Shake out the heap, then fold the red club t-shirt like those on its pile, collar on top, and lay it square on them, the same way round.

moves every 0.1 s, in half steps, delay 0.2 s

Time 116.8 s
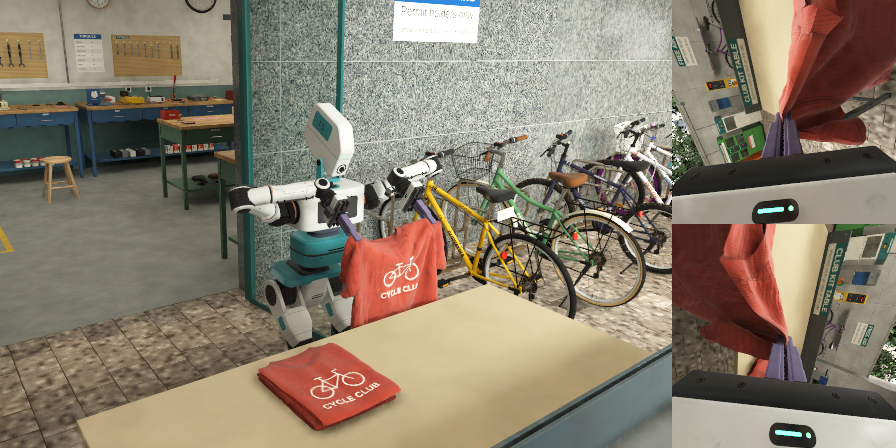C518 R521669738550554432532416457003e417639758 L596669794551553432468585543002e607634900

R493508491 L511508505505500503500
R493506493502500502500 L511508505
R493508493505500503500 L511508505504500501500
R493508493 L509506505504500501500
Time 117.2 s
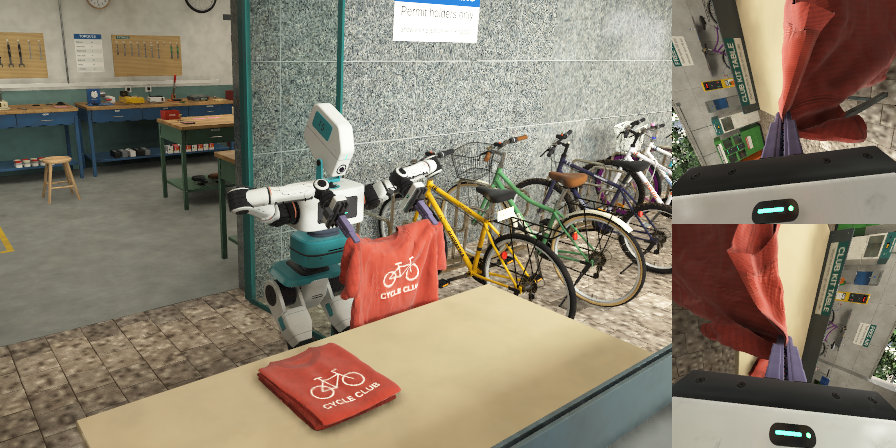C518 R520670736550555433533416456003e416640759 L598670795550555433467583544002e607634902

R495504495 L506504503502500502500
hold
L500500500
hold
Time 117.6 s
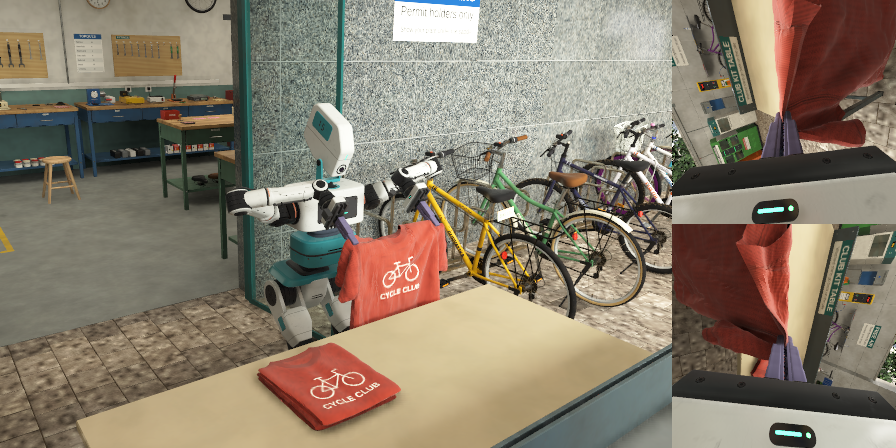C518 R519671735549557434534418454003e414641759 L600671795549557434466582546002e607635903

hold
hold
hold
hold
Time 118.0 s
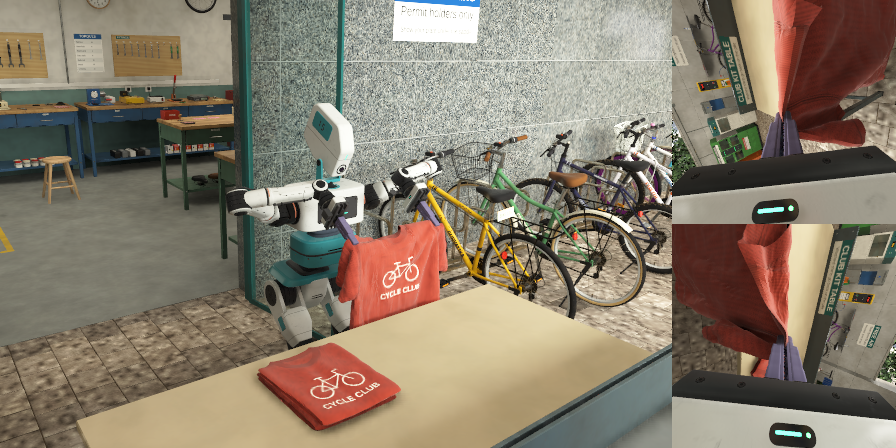C518 R519671735549557434534418455003e414641759 L600671795549557434466582546002e607635903

hold
hold
B502500500
B507500500
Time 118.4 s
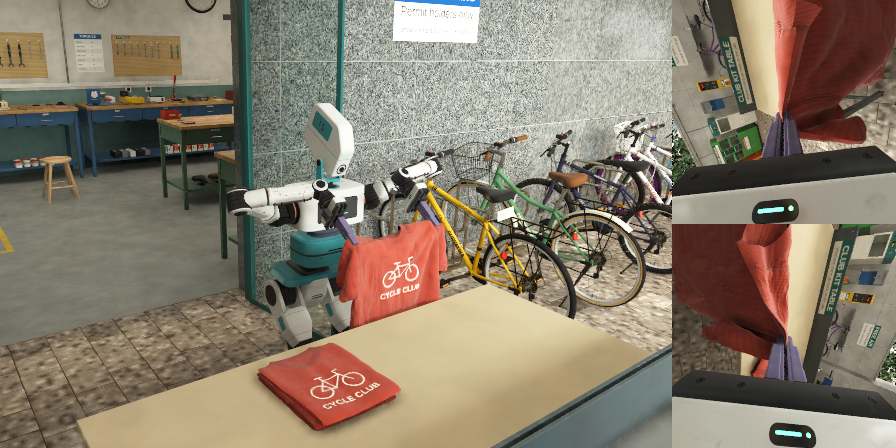C518 R519671735549557434534418455003e414641759 L600671795549557434466582546002e607635903

B515500500
B525500500
B534500501
B542500501
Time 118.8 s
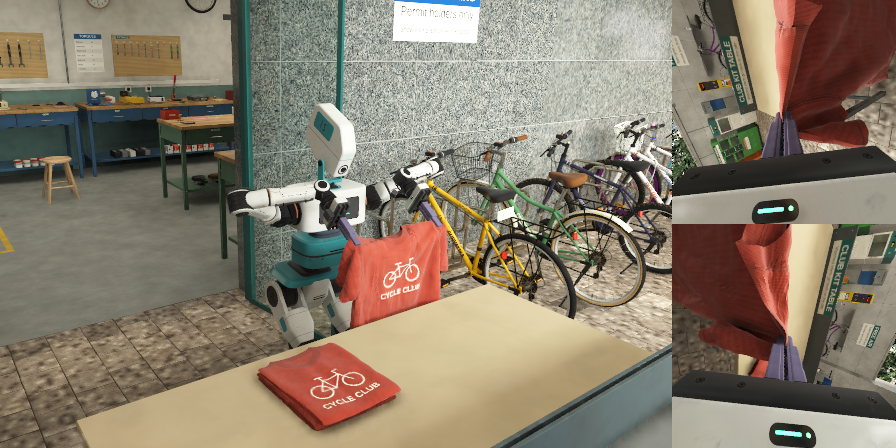C518 R522671732549556434534417455003e416641756 L602671792549557434466582546002e609635900

B549500501
B555500501
B560500501
B564500500
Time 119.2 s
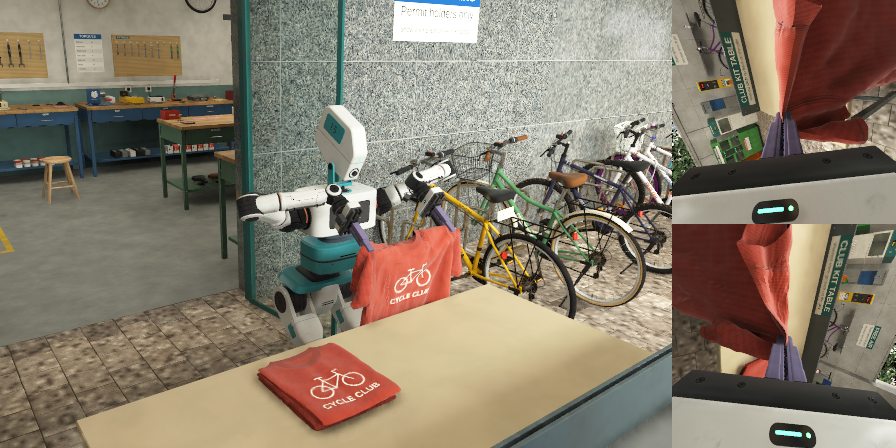C518 R534671716549557434534418455003e427641741 L614671776549557434466582546002e620635886

B566500500
B567500501
B567500501
B565500501
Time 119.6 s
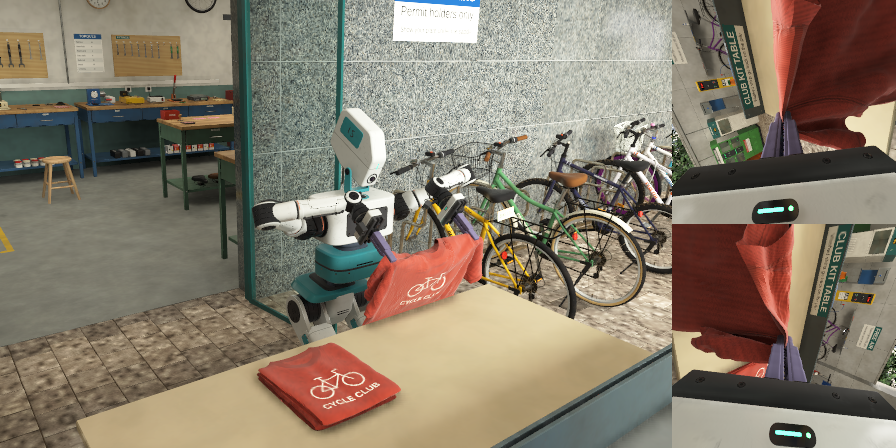C518 R551671693549557434534418455003e444641719 L631671753549557434466582546002e636635864

B562500501
B558500501
B552500501
B545500501
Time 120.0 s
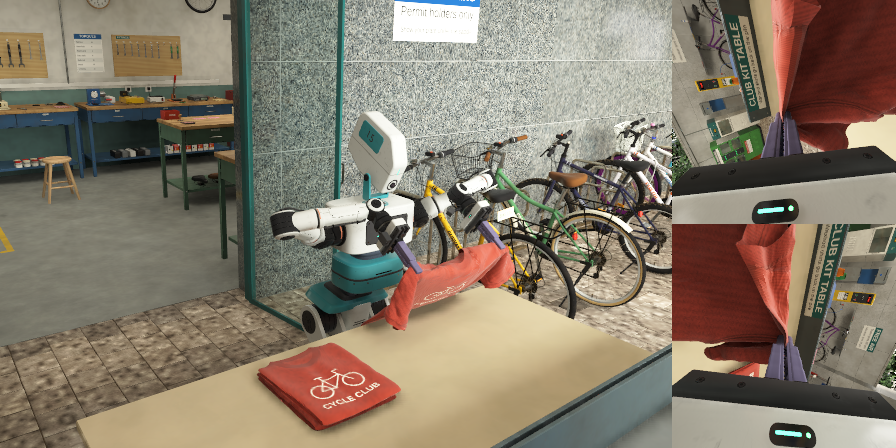C518 R568671670550557434534418455003e461641695 L649671730550557435466582546002e653635841

B538500501
B529500500
B520500500
B511500500
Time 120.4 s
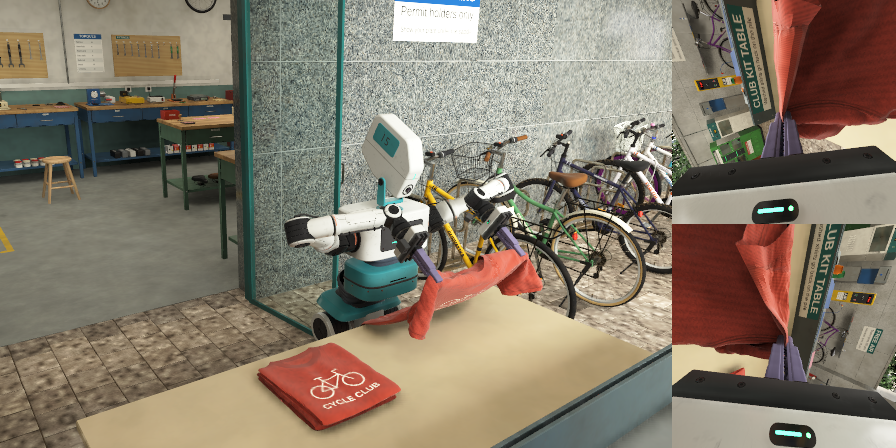C518 R580671654550557434534418455003e474641678 L660672715550557435465582546002e666635824

hold
hold
hold
hold
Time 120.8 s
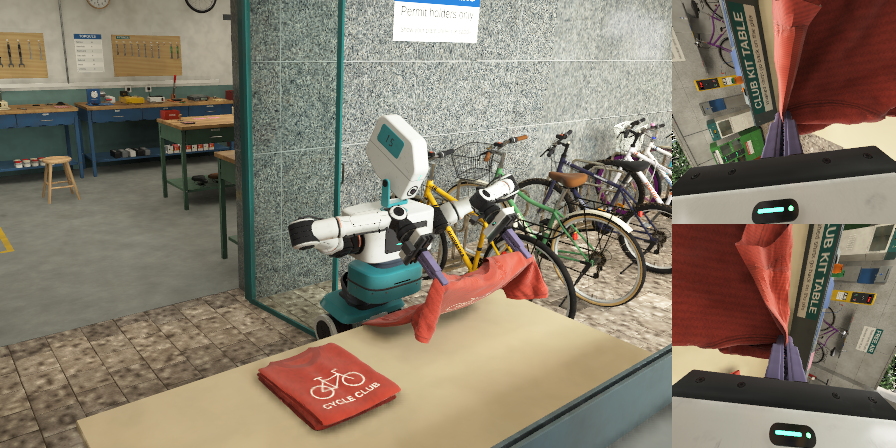C518 R583671651550557434534418455003e478641673 L663671712550557435465582546002e669635820

hold
hold
hold
hold
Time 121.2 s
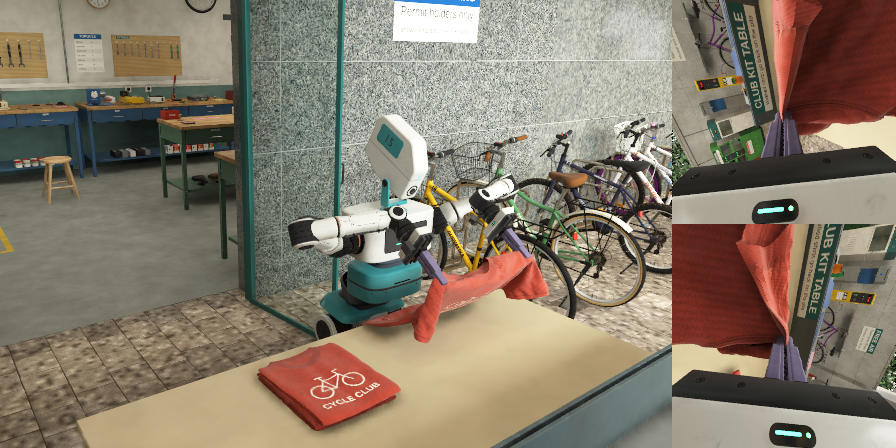C518 R582671651550557434534418455003e477641674 L663671712550557435466582546002e669635820

hold
hold
hold
hold
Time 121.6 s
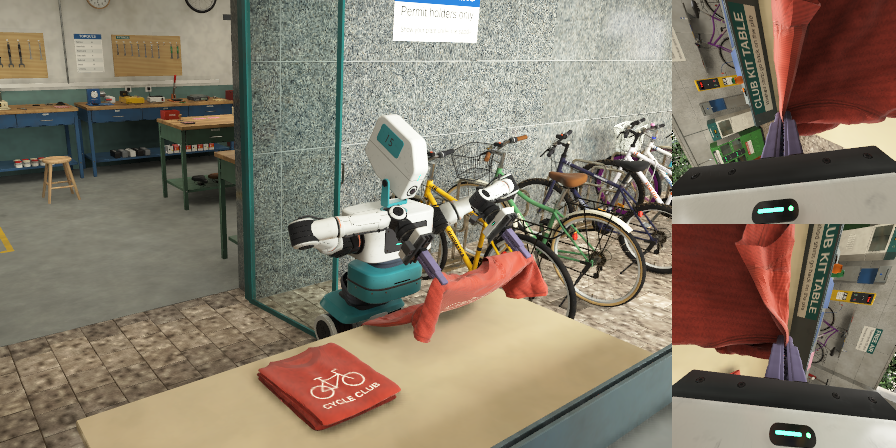C518 R582671651550557434534418455003e477641674 L663671712550557435466582546002e669635820

hold
hold
hold
hold
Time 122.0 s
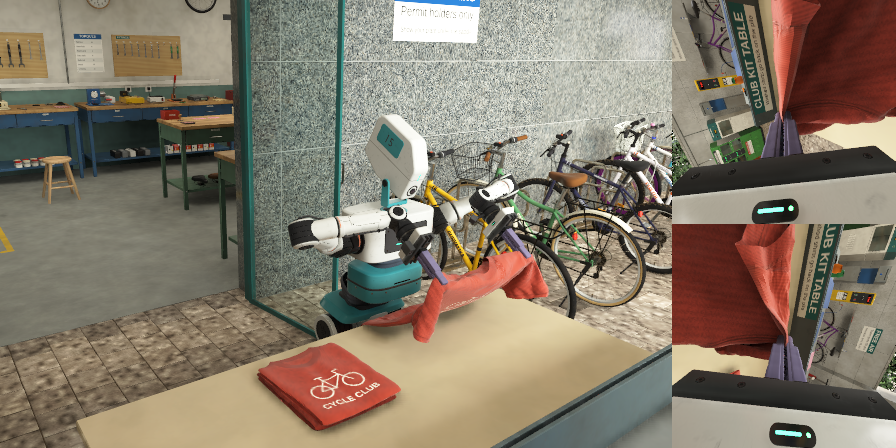C518 R582671651550557434534418455003e477641673 L663671712550557435466582546002e669635820

hold
hold
hold
hold
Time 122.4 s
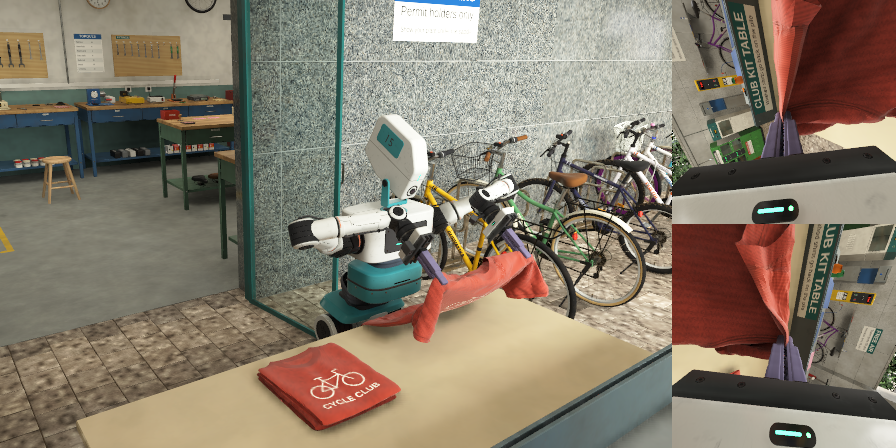C518 R582671651550557434534418455003e477641673 L663671712550557435466582546002e669635820

hold
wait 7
R500506498507500505500 L502506498506500503500
R501514496512500511500 L501514496513500508500
R503522494518500514500 L503522494518500516500
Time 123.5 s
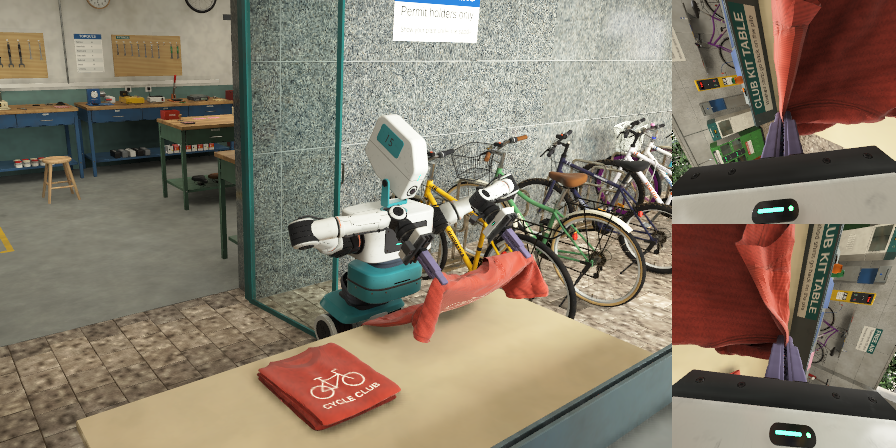C518 R582671651550557434534418455003e477641673 L663671712550557435466582546002e669635820

R503526494523502517500 L505526491523500517500
R503528494525502519500 L505530489525500519500
R505530491525500519500 L505532489525500519500
R505532489525500519500 L507532489523502519500
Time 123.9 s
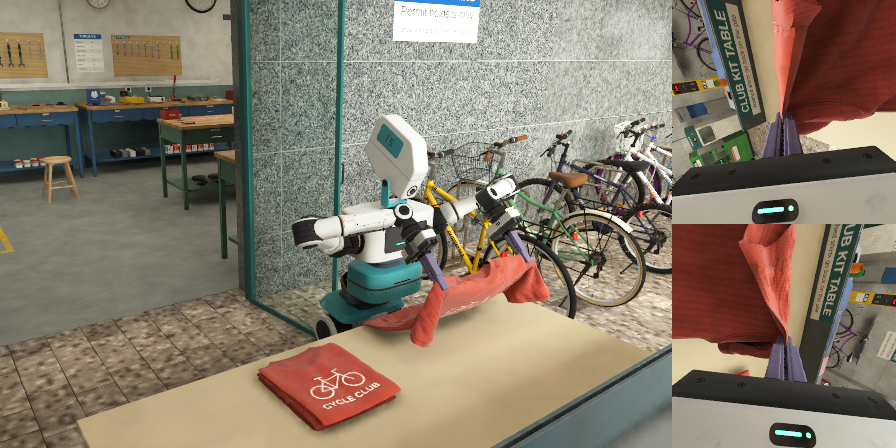C518 R583676650543570442542428444003e481640673 L663676711544570443458572556002e669634815

R505534489525500519500 L507532489523502519500
R507534491525500519500 L507534489525500519500
R507534489525500519500 L508534487524500517500
R508534487524502517500 L510534486524500517500e491500451
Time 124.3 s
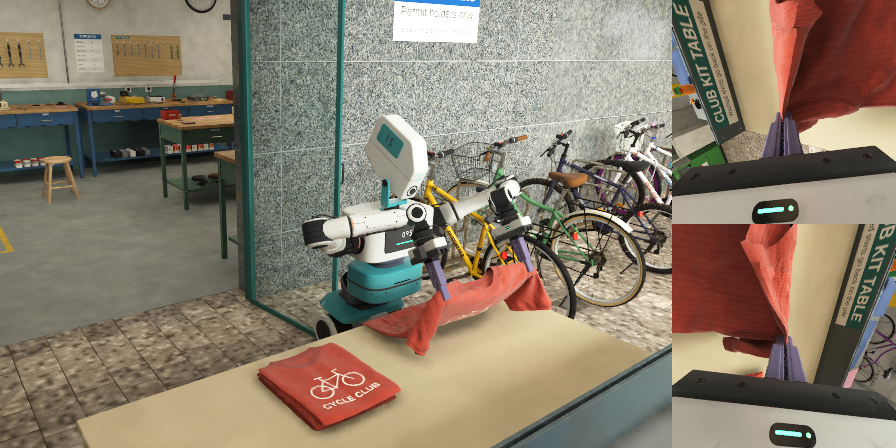C518 R584683648532585458551447432003e489639671 L665683708531585457449553568002e669634807

R508536487524502517500e550502495 L511536488525500519500
R508538487525500519500e556502496 L510538486525500519500
R512540484523500519500 L512540484524500517500
R514542482523500519500 L514542482524500517500
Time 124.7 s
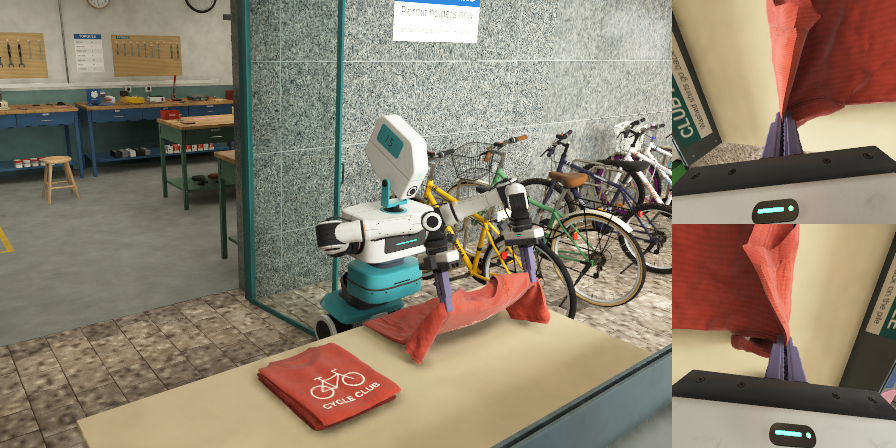C518 R586691646519595475556469423003e499640669 L667691705518595475443531576002e667635796

R514542482523500517500 L514542482523500517500
R515542478518500512500 L515540480516500512500
R517540476509500507500 L519540475509500505500
R522540471498500498500 L522540471500500498500
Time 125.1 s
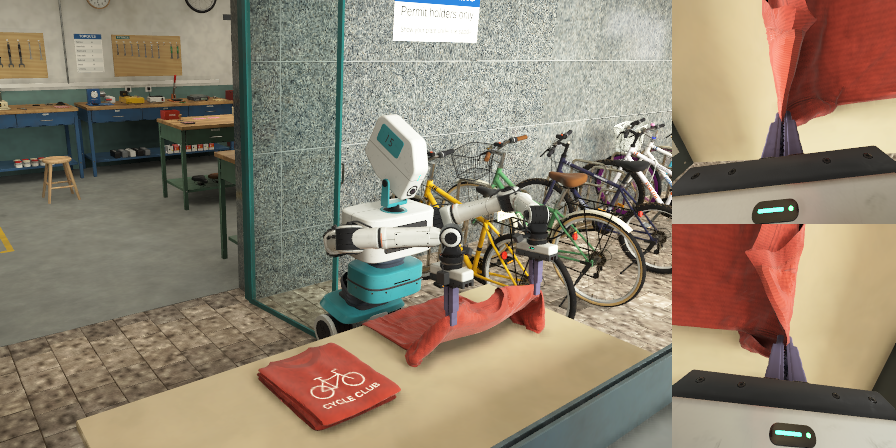C518 R589700642505600494559492420003e514643669 L669700702504600493441508580002e664640781

R526540466489500493500 L526540466491500493500
R525540464489500491500 L527538464486500490500
R527538462489500491500 L527540462486500490500
R529540460487500492500 L527540462489500491500
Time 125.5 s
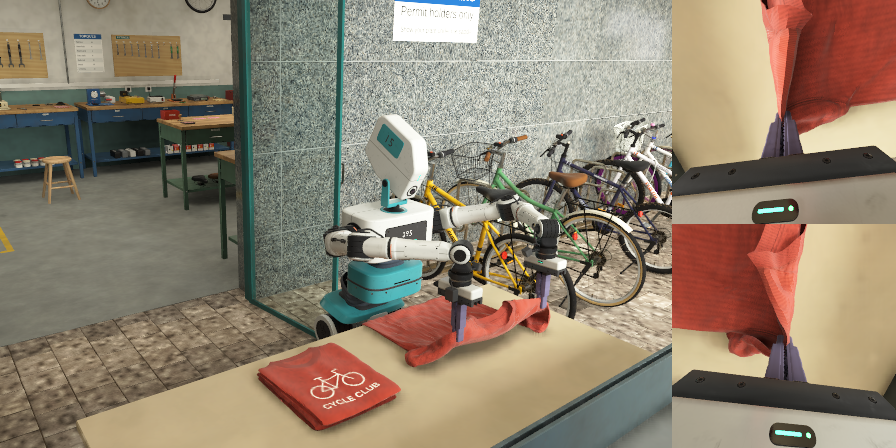C518 R593709636504600495560493420003e522649668 L674709695504600495441507580002e662645774

R529540460486500490500 L529538462489500491500
R529536460488500489500 L531536459487500492500
R529534460488500489500 L531534459485500492500
R531534459485500490500 L531534459485500490500
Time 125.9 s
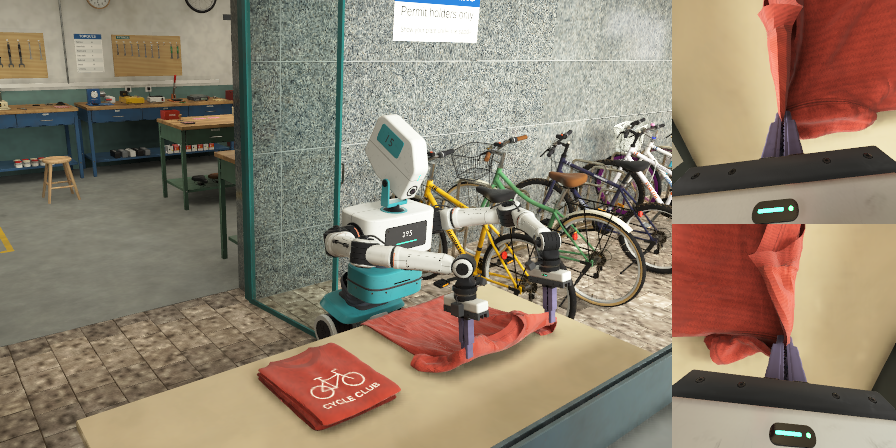C518 R599718627510598486559482421003e524653668 L680718687511598486442518579002e662650771

R531532459485500490500 L531532459486500488500
R533530457484500488500 L531530457484498488500
R531528457484500488500 L531530457484500488500
R524522468489500491500 L526522466489500491500
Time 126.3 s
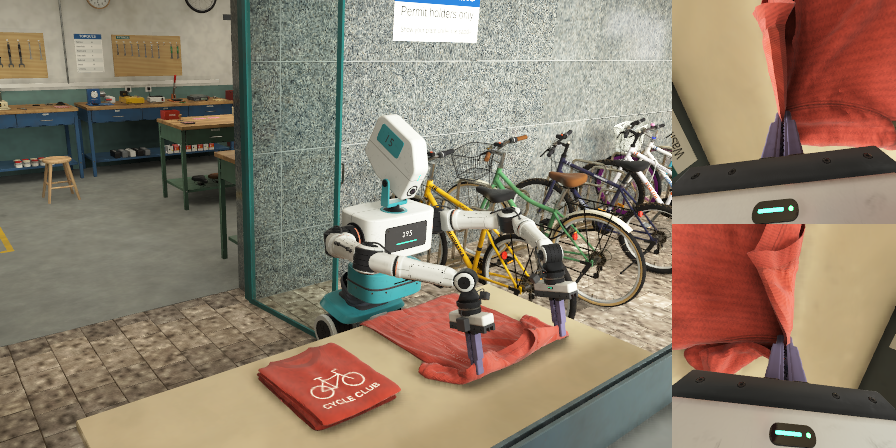C518 R606725618517596476557471423003e527658668 L687725678518595476443530577002e662656768

R517514477491500493500 L517514477491500495500
R508508487 L509506489
L504502497498500498500
hold
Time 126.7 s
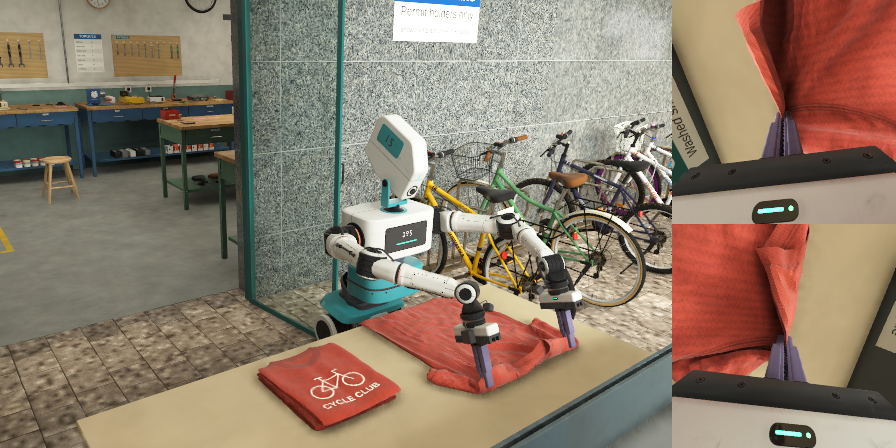C518 R612730611524592468555460426003e529663668 L692730671524592468445540574002e661660766

L500498500
hold
hold
hold
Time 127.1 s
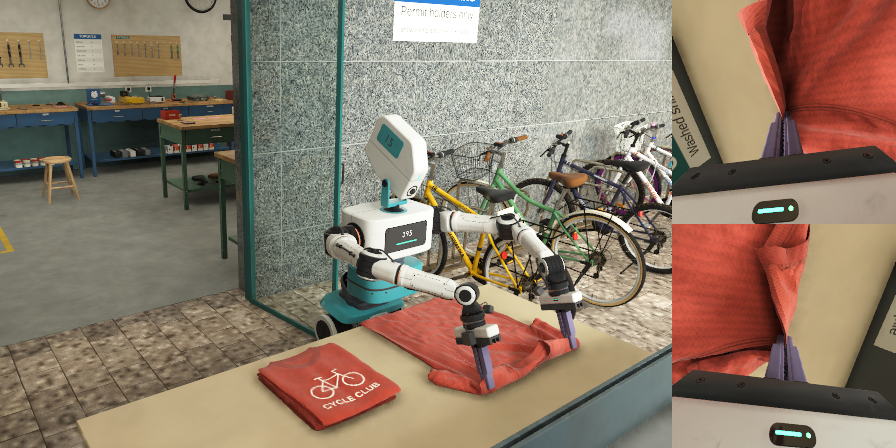C518 R612731611524591468555459427003e529663668 L693731670524591467445541573002e661660766

hold
hold
hold
hold
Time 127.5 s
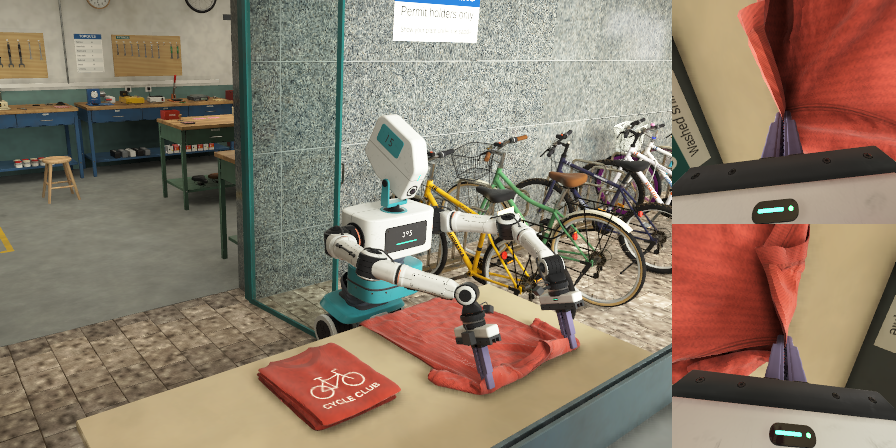C518 R612731611524591468555460427003e529663668 L693731670524591467445541573002e661660766

hold
hold
hold
hold
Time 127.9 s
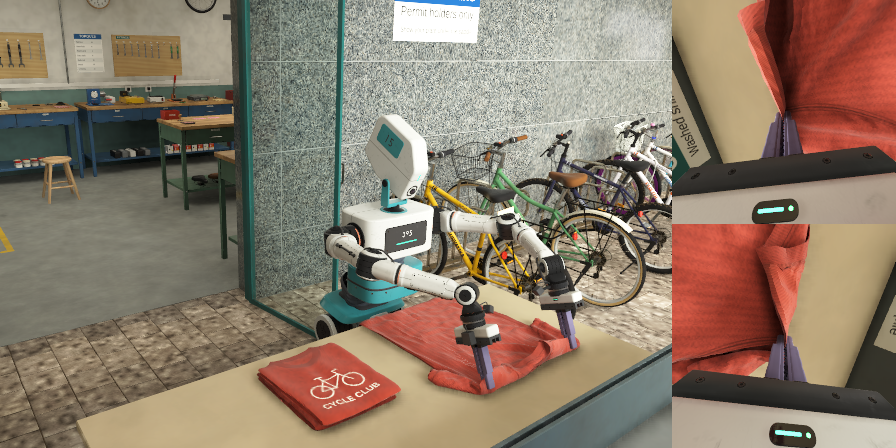C518 R612731611524591468555460427003e529663668 L692731670524591467445541573002e661660766

hold
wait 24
R510500486495500497500 L508500487495500497500
R519500475493500495500 L519500475493500495500
R522500471491500493500 L522502471491500493500
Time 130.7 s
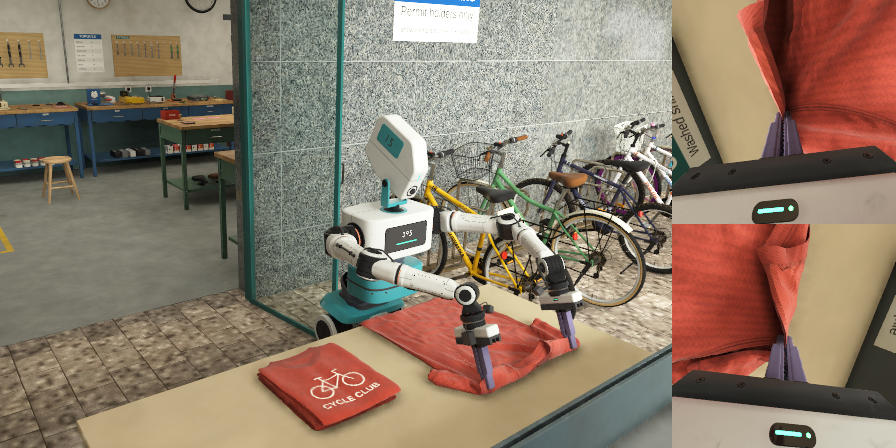C518 R612731610525591467555459427003e529663668 L693730670524591467446541573002e661660766

R522498471489500493500 L520500471491500493500
R520498471489502493500 L522500471491500493500
R521500473491502493500 L521500473491500493500
R512500482 L512500484
